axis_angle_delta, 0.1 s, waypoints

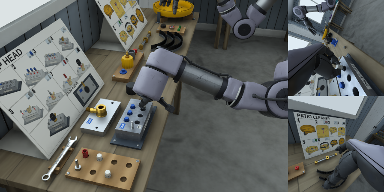R 553 -177 1076, 28 18 -94, 62 -78 3, 96, tips 15 -12 123, 26 105 124, 5 106 125, -16 106 122, -40 102 103. L 526 366 936, 43 -19 -88, 14 98 -14, 3, tips 14 -33 124, 21 -59 125, 5 -45 63, -12 -43 57, -28 -40 51. Base. Camera 339 1052 1474, 21 -78 -59, -97 -26 0

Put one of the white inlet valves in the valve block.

right position: 0.0 0.0 0.0; rotation: 0.97 0.20 -0.10 0.4; thumb: 0.0 0.0 0.0
left position: 0.2 0.1 -0.9; rotation: -0.79 0.62 0.01 1.2; gripper: 0.0; thumb: 0.2 -0.7 -0.2; index: -0.1 0.7 -0.2; middle: 0.0 0.0 0.0; ring: 0.0 0.0 -0.1; little: 0.0 0.0 0.0
base: 0.0 0.1 0.0
